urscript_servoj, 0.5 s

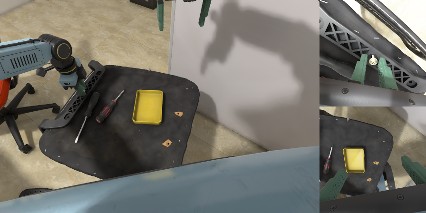R joints 94 29 -86 81 93 -97 52, 521 -156 843, 0 0 -100, 0 -100 0, 110. L joints 75 27 -102 60 87 -67 -60, 551 229 581, 1 1 -100, 100 -9 1, 23. Torso joints 94. Camera 89 -12 1111, 52 -10 -85, -18 -98 0
servoj([1.6437, 0.5085, -1.5003, 1.4094, 1.6166, -1.6852, 0.9054]) # right
rq_move(0) # right
servoj([1.3069, 0.4710, -1.7852, 1.0456, 1.5165, -1.1639, -1.0512]) # left
rq_move(201) # left
set_torso([0.094])

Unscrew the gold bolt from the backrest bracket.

servoj([1.6451, 0.5084, -1.4995, 1.4083, 1.6178, -1.6869, 0.9047]) # right
servoj([1.3265, 0.4679, -1.8244, 1.0432, 1.5511, -1.1432, -2.1577]) # left
set_torso([0.093])
